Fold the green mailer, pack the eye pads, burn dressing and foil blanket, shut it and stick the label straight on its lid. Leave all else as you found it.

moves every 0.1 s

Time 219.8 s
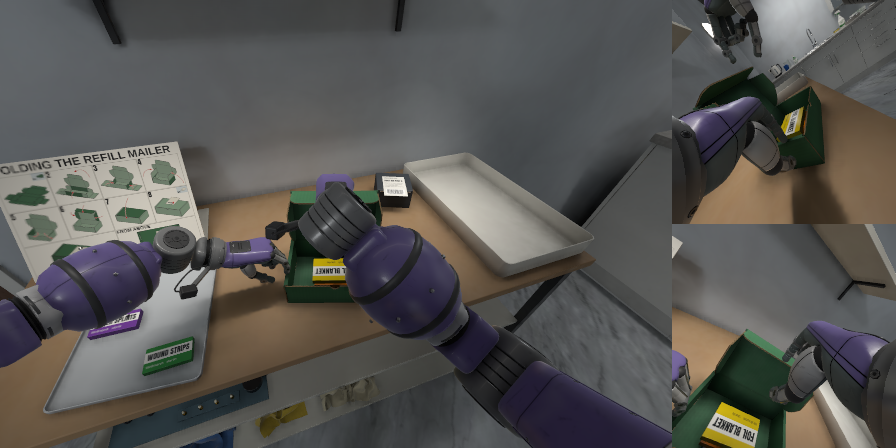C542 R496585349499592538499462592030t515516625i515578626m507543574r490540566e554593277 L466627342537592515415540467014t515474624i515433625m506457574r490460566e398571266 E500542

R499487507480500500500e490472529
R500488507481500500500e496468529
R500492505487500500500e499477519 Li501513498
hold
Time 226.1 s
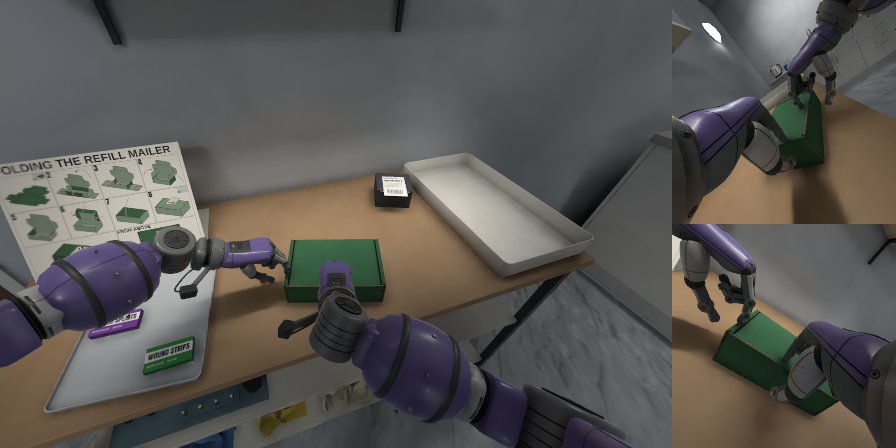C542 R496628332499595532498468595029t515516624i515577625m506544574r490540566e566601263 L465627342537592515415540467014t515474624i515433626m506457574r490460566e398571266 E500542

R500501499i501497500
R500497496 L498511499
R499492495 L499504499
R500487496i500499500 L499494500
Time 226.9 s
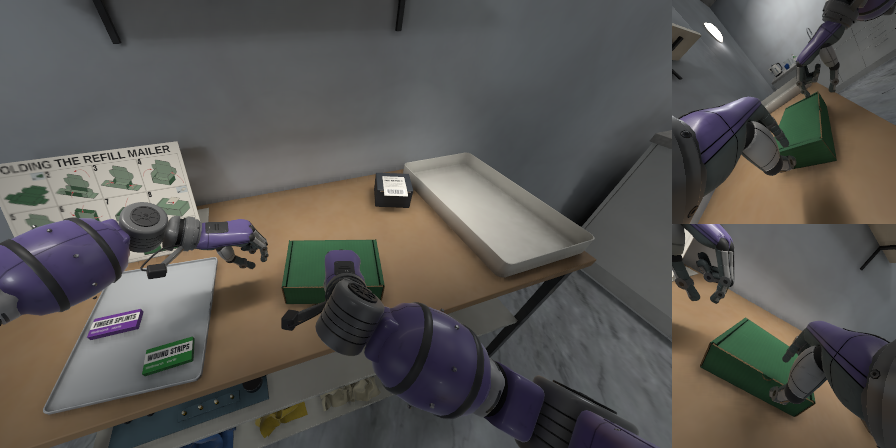C542 R500616329499595531498469595029t515516624i515577625m506544574r490540566e569599264 L454614343535593514414538466010t515474624i516440624m506457574r490460566e392564264 E500542

R507485500 L468491504i499490502
L487498502
hold
hold
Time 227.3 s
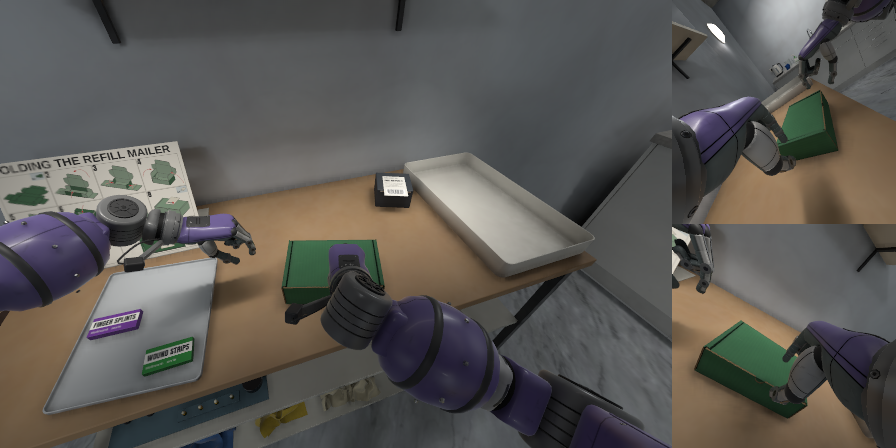C542 R502613329499595531498469595029t515516624i515577625m506544574r490540566e571598265 L448613343535593514414538467013t515474624i515434625m506457574r490460566e390562263 E500542

hold
hold
R500502499 L500502499
R500502498 L501503499
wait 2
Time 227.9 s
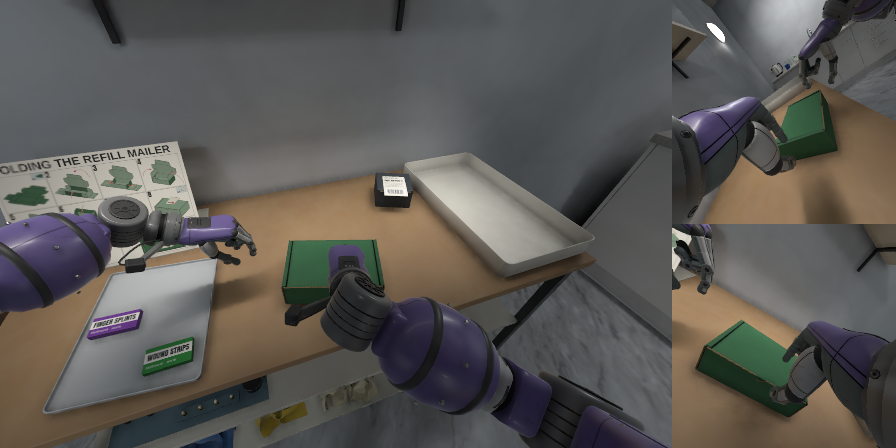C542 R502613329499595531498469595029t515516624i515577625m506544574r490540566e571598265 L448613343535593513414538467014t515474624i515434625m506457574r490460566e391562263 E500542

hold
B501499502
B503494507
B508486515
B512478523
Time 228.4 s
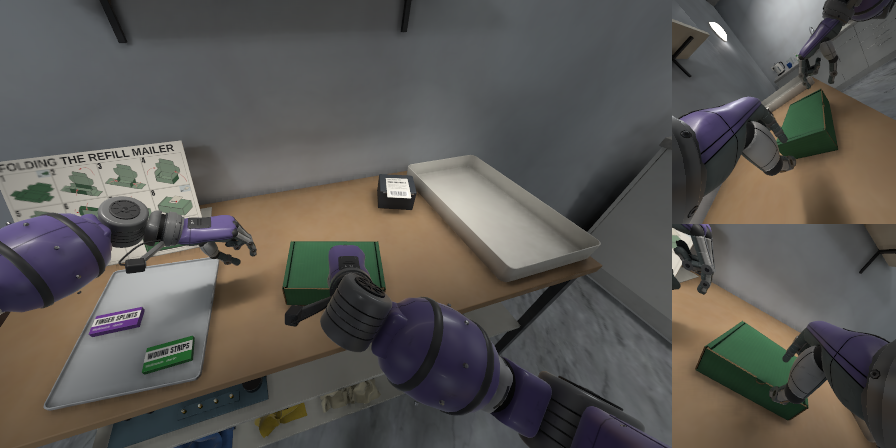C542 R502613329500595531498469595029t515516624i515577625m506544574r490540566e571598264 L449613343535593514414538467014t515474624i515434625m506457574r490460566e391562264 E500542

B516472530
B518468533
B519467535
B518468535
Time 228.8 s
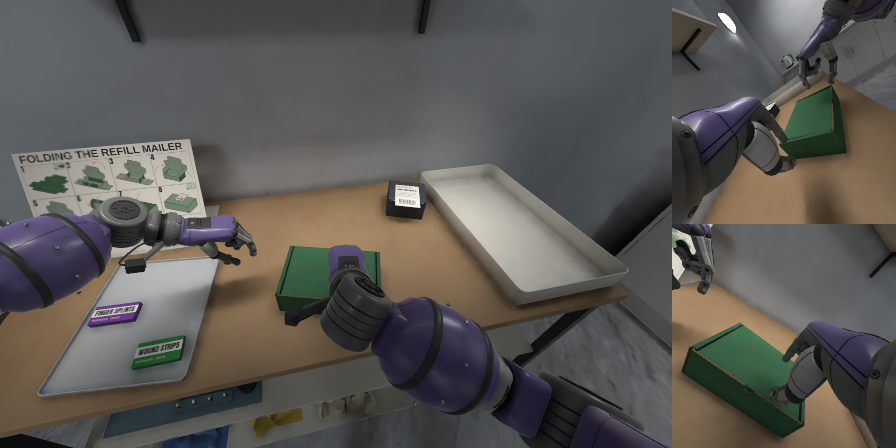C542 R502613329499595531498469595029t515516624i515577625m506544574r490540566e569598263 L448613343535593513414538467014t515474624i515434625m506457574r490460566e389562263 E500542

B516470533
L499500499 B514475528
B510481520
B506490511
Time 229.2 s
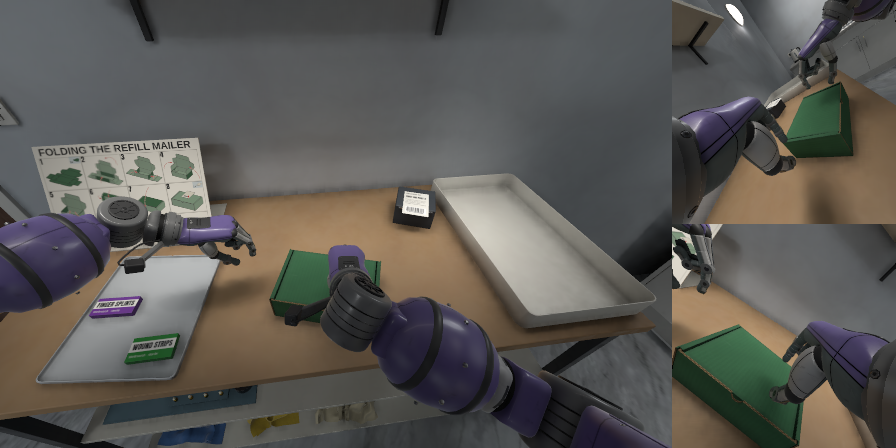C542 R501613329499595531498469595029t515516624i515577625m506544574r490540566e569598264 L448613343535593513414537466014t515474624i515434625m506457574r490460566e389562263 E500542

R498500499
hold
hold
hold
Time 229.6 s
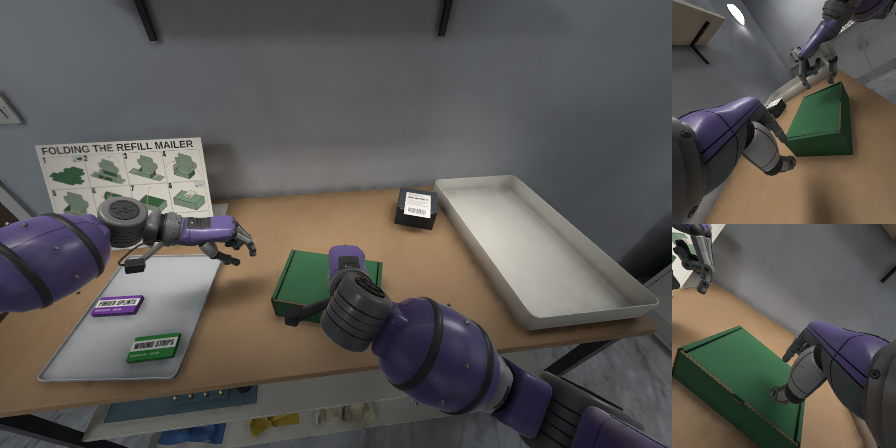C542 R502613329499595531498469595029t515516624i515577625m506544574r490540566e571598265 L448613343535593513414538467014t515474624i515434625m506457574r490460566e391562263 E500542

hold
hold
hold
hold
Rt500498501i500504501m500500503r500500501
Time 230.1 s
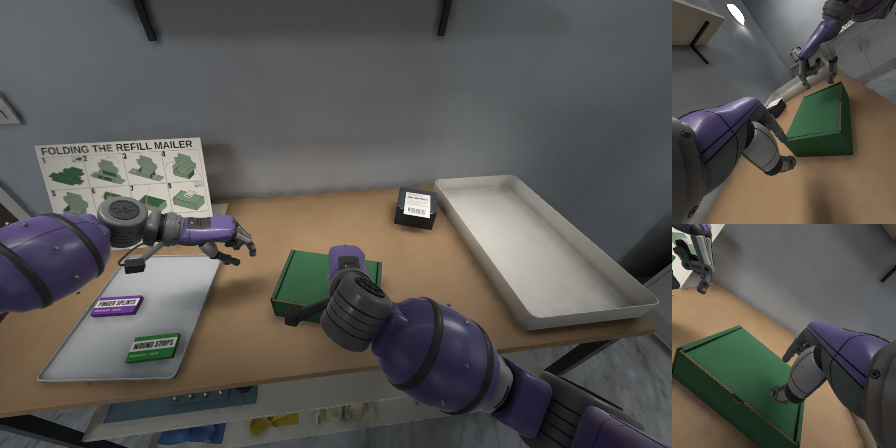C542 R502613329499595531498469595029t515516624i515577625m506544574r490540566e571598265 L448613343535593513414538467014t515474624i515434625m506457574r490460566e391562263 E500542

Rt500490502i501513502m499503520r500499512
Rt500480500i501521500m498525542r499507536 L500500500
Rt501478499i504519499m498549546r497541553
Rt501481498i505515498m499557530r498559544
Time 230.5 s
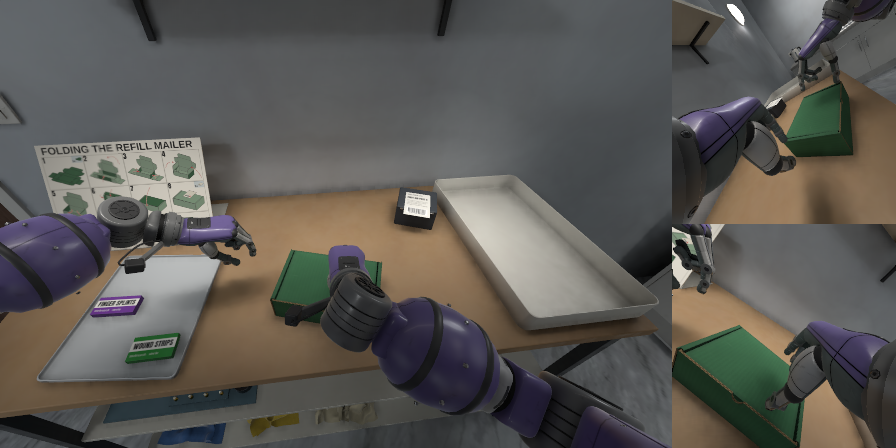C542 R502613329499595531498469595067t515498625i516597626m504564616r489547603e571598265 L448613343535593513414538467014t515474624i515434625m506457574r490460566e391562263 E500542

Ri505509498m500534511r499554520
Rm500519500r500528503
Rm500508499r500515497
Rr500508498
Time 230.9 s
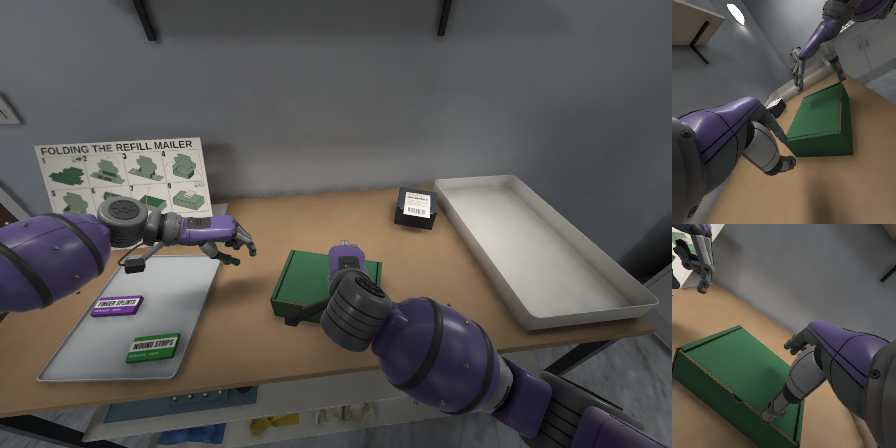C542 R502613329499595531498469595096t516488623i521604625m504604626r488601623e571598265 L448613343535593513414538467014t515474624i515434625m506457574r490460566e390562263 E500542

hold
hold
hold
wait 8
R516501515507503499500t499510502i500495501m500495500r500494500 L521497509499501503500
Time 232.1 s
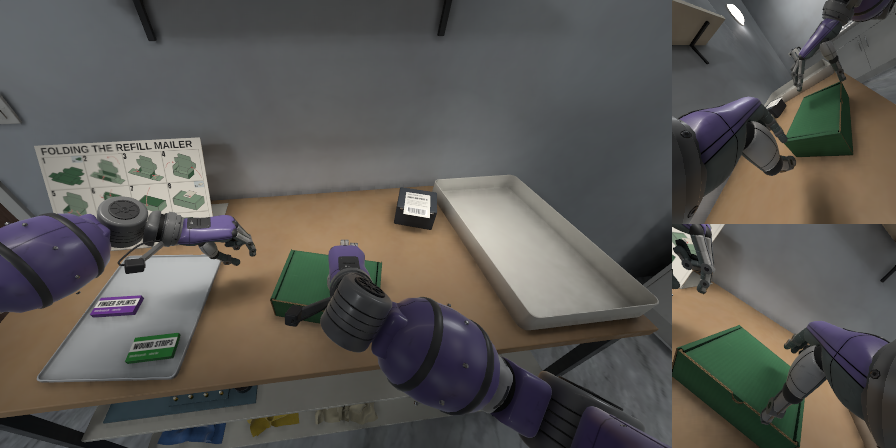C542 R502613329499595531498469595096t516488623i521604625m504606626r488606621e571598265 L448613343535593513414538467014t515474624i515434625m506457574r490460566e390562263 E500542

R533502529514505498500t499516502i500489501m500489500r500489500 L542493518498501506500
R542503536517506498500t499515501i500490500m500489500r500488500 L554491523497501508500
R543503537518507498500t500511500i500494499m500489500r500488500e524493493 L551491522497501508500
R540503536517507498500t500509499i500493499m500488500r500488500 L530495513499501505500
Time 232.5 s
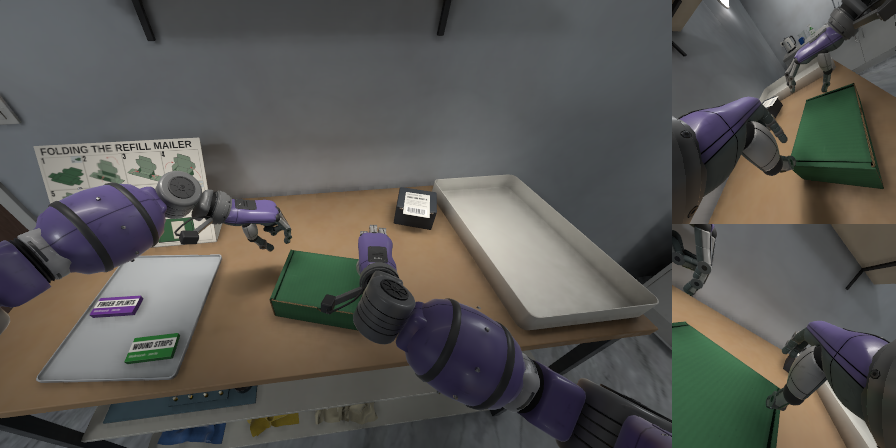C542 R519614345506584553506447584072t515505625i521592626m504593626r488591622e580596262 L468610352525596508409527467014t515474624i515434625m506457574r490460566e400560276 E500542

R539502536517506497500t500511500i500489500m500488500r500488500 L511498505
R539503536517506497500t500512500i500489500m500488500r500488500
R540503536518507498500t500511500i500489500m500488500r500488500e506497500
R541503537518507498500t500509500i500488500m500488500r500488500
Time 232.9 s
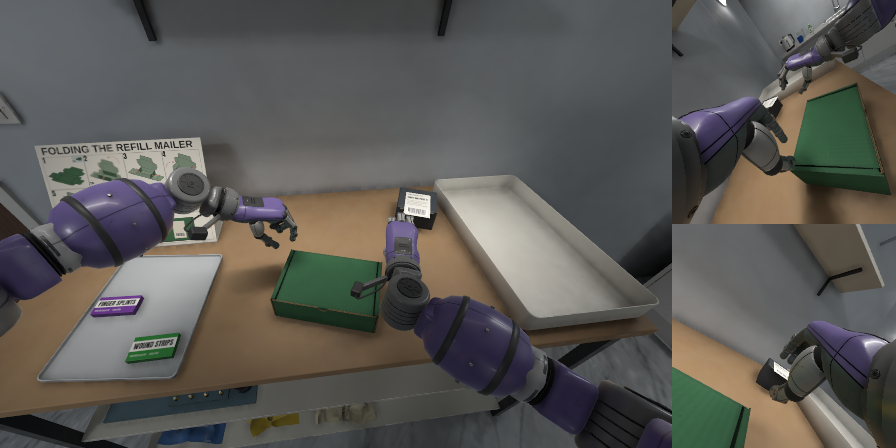C542 R536614361515569571511427568044t515519625i521578626m504577626r488576622e584594261 L470610352525597509409526467014t515474624i515434625m506457574r490460566e402560278 E500542

R541504537517506498500t500509500i500488500m500488500r500490500
R537508537516506498500t500502499i500497499m500498499r500496500
R534514538514505498500t501513497i500493498m500496498r500497500
R526525538509504499500t500502500i500497500m500498500
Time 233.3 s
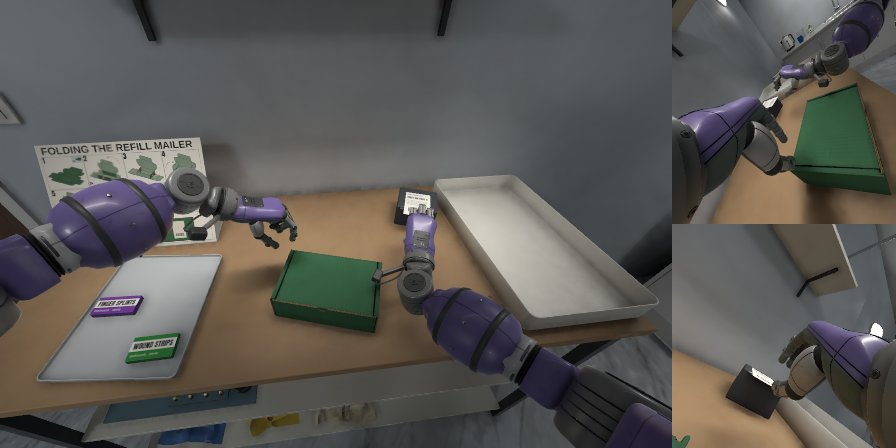C542 R551618378522552583513414550026t515528623i521569624m504570624r488569622e580594265 L469610352525597509409526467014t515474624i515434625m506457574r490460566e402560278 E500542

R517533534504502500500t501505499i500495500m500497500
R507525522t500496501i500502501m500501501
R503511508t500502500i500499500m500499500
R502507501503501497500t500497501i500501500
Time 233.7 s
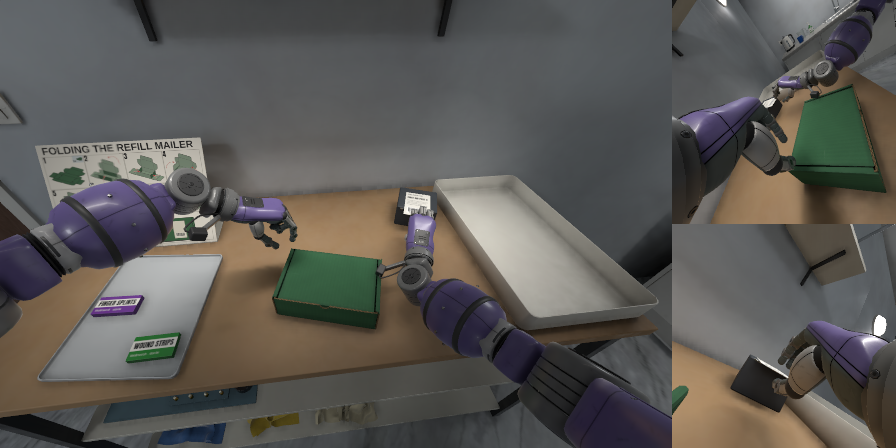C542 R554626385520554582516416552024t515528624i521567625m504568625r488568622e572593272 L469610353525596509409526467014t515474624i515434625m506457574r490460566e402560278 E500542

hold
hold
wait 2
L500499501
L500498502
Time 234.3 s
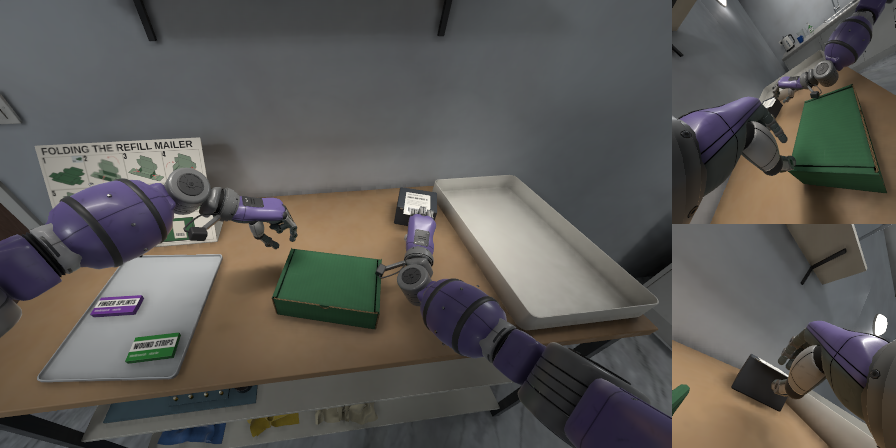C542 R554626385520554581516416552026t515526624i521567625m504567625r488568622e572593272 L470610352525596509409526467014t515474624i515434625m506457574r490460566e402560278 E500542

hold
hold
hold
R508503510507501493500
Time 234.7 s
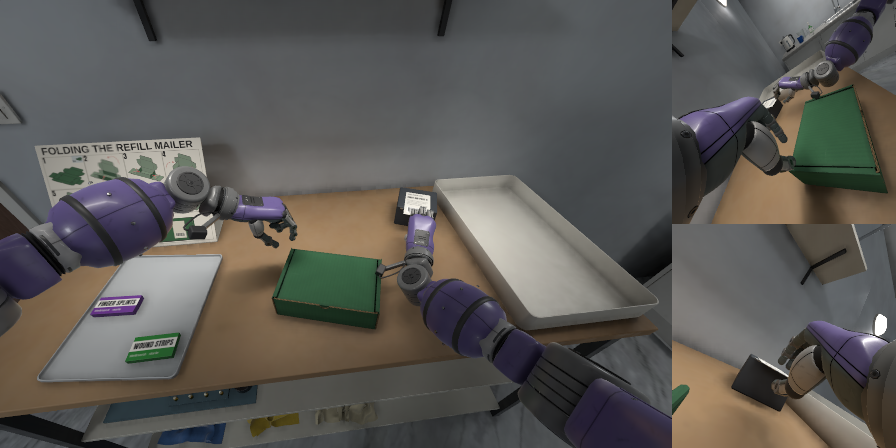C542 R554626386520554582516416552026t515526624i521567625m504567625r488568622e572593272 L469609353525596509409526467014t515474624i515434625m506457574r490460566e402560279 E500542

R513503521509500491500
R514505524
R511506520508501492500
R509505513
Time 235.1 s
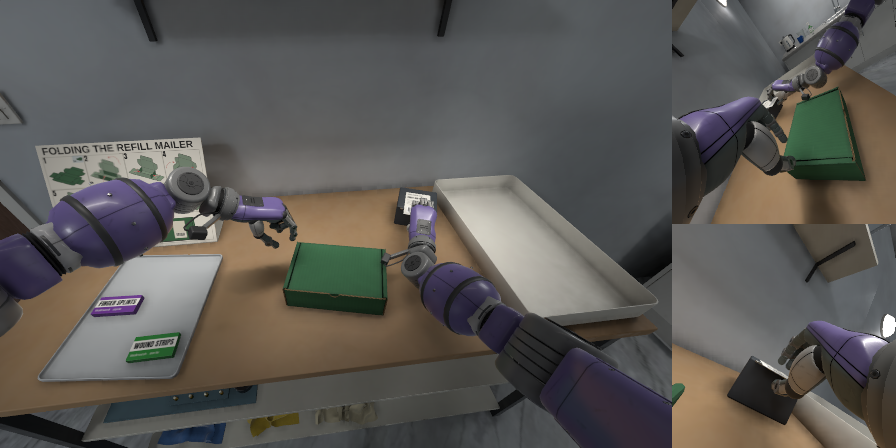C542 R557626396518554582514416552026t515526624i521567625m504567625r488568622e567588280 L469610353525596509409526467014t515474624i515434625m506457574r490460566e402560279 E500542

R508504506
R507503500
hold
hold
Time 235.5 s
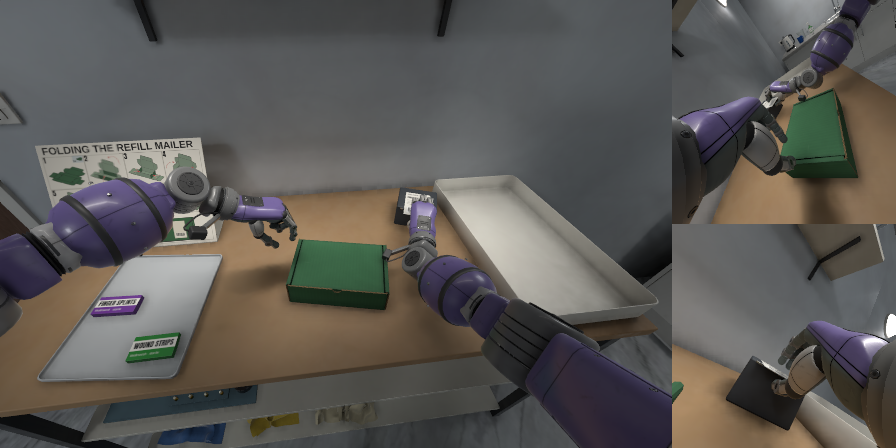C542 R557626399517554582514416553026t515526624i521567625m504567625r488568622e562585284 L469609353525596509409526467014t515474624i515434625m506457574r490460566e402560279 E500542

hold
R505503492t500503500i500498500m500498500r500497500
Rt500505500i500496500m500496500r500495500
Rm500496500
Rt500504500i500496500m500496500r500495500
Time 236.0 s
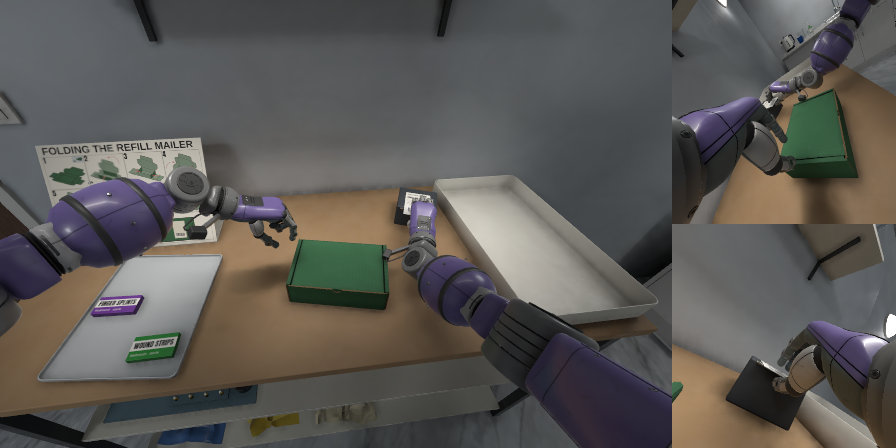C542 R557626399517554582514416553018t516531624i521564625m504563625r488563622e562585284 L469609353525596509409526467014t515474624i515434625m506457574r490460566e402560279 E500542

Rt500504500i500496500m500496500r500495500
Rt499504500i500496500m500496500r500495500
Rt499504500i500496500m500496500r500495500
Rt500504500i500496500m500496500r500495500
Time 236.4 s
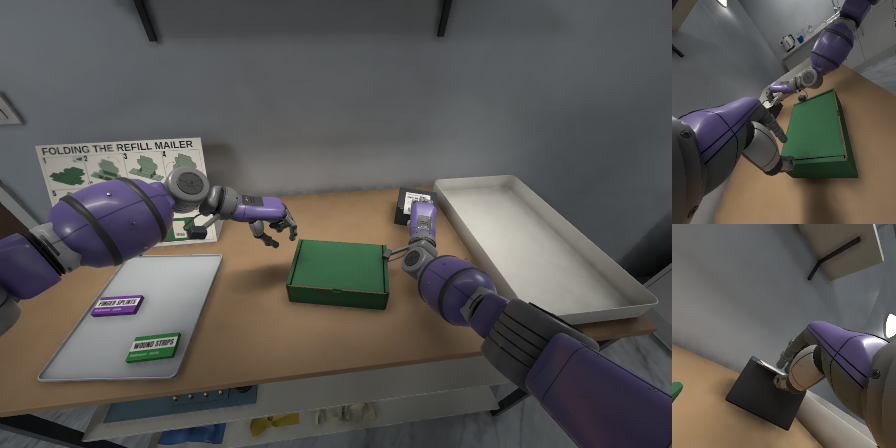C542 R557626399517554582514416552010t515535624i521560625m504559625r488558622e562585284 L469609353525596509409526467014t515474624i515434625m506457574r490460566e402560279 E500542

Rt500504500i500496500m500496500r500495500
Rt500504500i500495500m500495500r500495500
Rt500504500i500495500m500495500r500496500
Rt500505500i500495500m500495500
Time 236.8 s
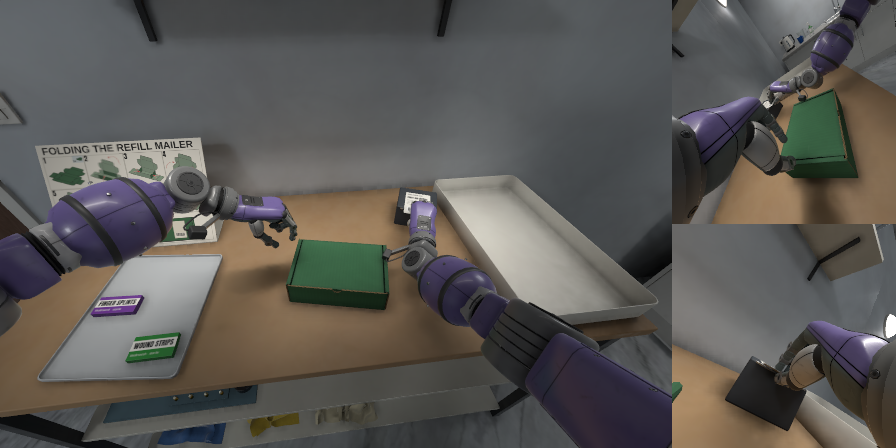C542 R557626399517554582513416552001t515538625i521555626m504554626r488553622e562585284 L469609353525596509409526467014t515474624i515434625m506457574r490460566e402560279 E500542

Rt500503499i500499499m500499499r500499499
Rt501509496i499496498m500498498r500498499
Rt502515494i499494497m500497498r500497499
Rt502515494i499492497m500496498r500498499
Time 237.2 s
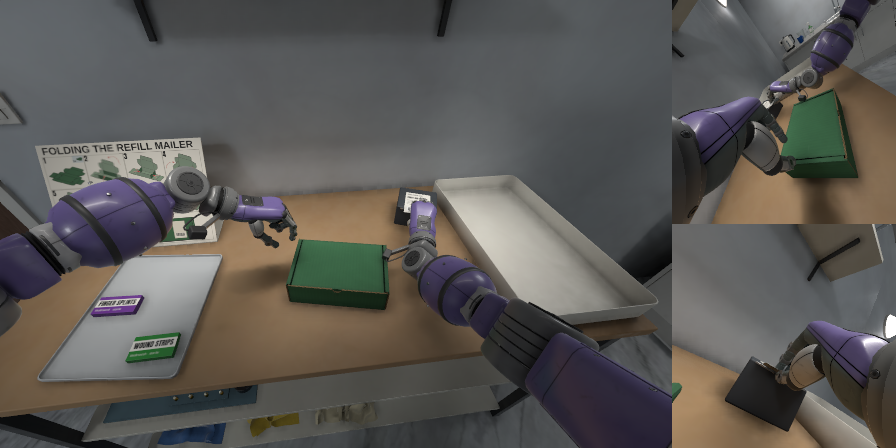C542 R557625399518554582513416552000t515541624i521554625m504554625r487553622e562585284 L469609353525596509409526467014t515474624i515434625m506457574r490460566e402560279 E500542

Rr501497499
hold
hold
Rr500497499
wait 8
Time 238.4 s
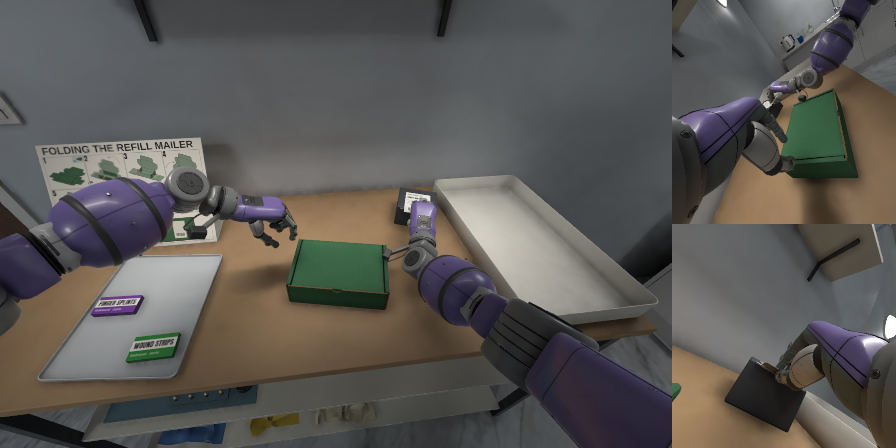C542 R557625399518554583513416552000t515541623i521553625m504554625r487553622e562585284 L469609353525596509409526467014t515474624i515434625m506457574r490460566e402560279 E500542

hold
R505504490510505491500
R505503488512506491500
R506502486512506490500
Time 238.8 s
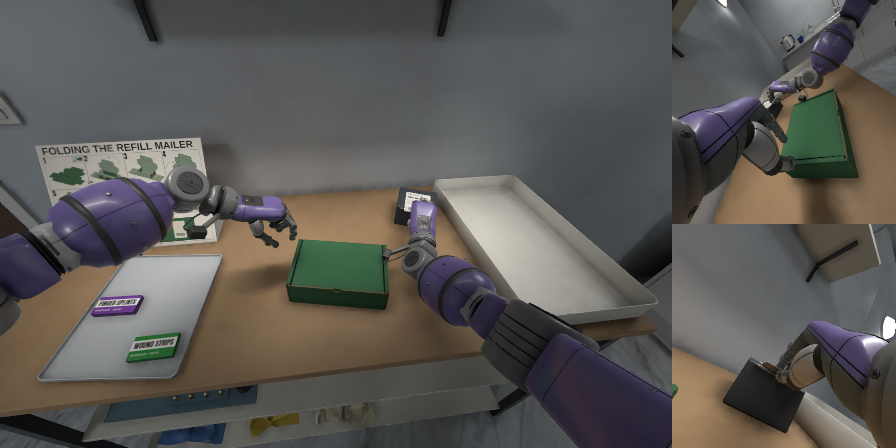C542 R559625399520553583513415551000t515542623i521553625m504554625r487552622e562585284 L469609353525596509409526467014t515474624i515434625m506457574r490460566e402560279 E500542

R505501485513506489500
R494495487
R495488486
R498480485
